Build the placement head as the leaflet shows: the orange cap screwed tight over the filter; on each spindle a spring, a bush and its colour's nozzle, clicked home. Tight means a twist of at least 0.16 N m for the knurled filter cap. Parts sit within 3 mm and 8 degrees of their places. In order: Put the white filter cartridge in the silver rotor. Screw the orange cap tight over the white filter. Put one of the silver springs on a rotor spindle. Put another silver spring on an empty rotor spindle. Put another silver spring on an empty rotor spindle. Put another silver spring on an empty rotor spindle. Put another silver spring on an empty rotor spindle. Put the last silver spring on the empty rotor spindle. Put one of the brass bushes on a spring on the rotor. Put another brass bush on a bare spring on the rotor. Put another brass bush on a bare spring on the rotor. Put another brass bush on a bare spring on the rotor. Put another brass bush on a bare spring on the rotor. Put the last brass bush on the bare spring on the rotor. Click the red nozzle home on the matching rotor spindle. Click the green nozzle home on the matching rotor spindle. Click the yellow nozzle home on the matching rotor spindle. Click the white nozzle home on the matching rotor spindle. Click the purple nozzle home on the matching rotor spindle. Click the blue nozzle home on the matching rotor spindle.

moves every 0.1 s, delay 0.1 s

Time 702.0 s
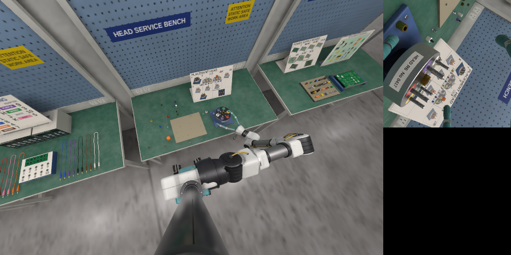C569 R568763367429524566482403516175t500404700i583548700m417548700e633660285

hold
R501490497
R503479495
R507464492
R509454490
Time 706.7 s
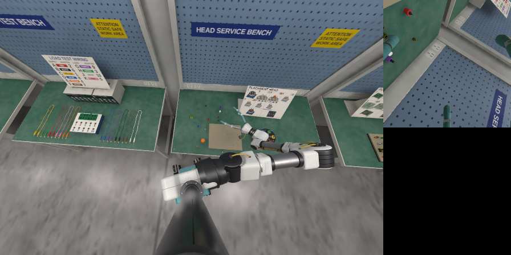C569 R573742363429524566482403516175t500404700i583548700m417548700e637644269

hold
hold
hold
R509500496497501496500
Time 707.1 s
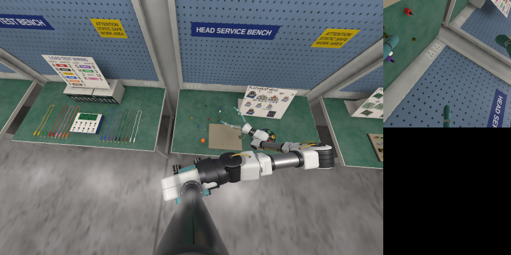C569 R573742363429524566482403516175t500404700i583548700m417548700e636644269

R520502494493502492500
R531503491489504488500
R534503490486505485500
R533503490485506483500
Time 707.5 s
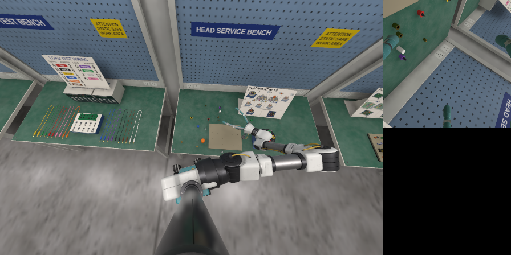C569 R580744361433535565475406524175t500404700i583548700m417548700e636641266

R531503491484506482500
R529503492484507482500
R527502493484507482500
R525502493485507481500
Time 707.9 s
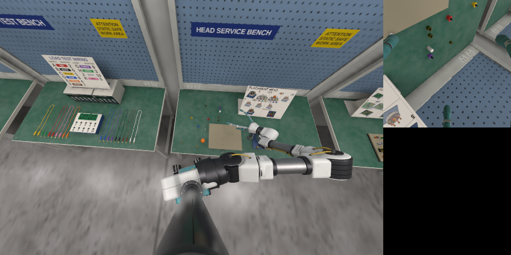C569 R591747358446558561460419542175t500404700i583548700m417548700e635631259

R524502494485507481500
R523502494486508481500
R522502494486508481500
R520503494486508481500
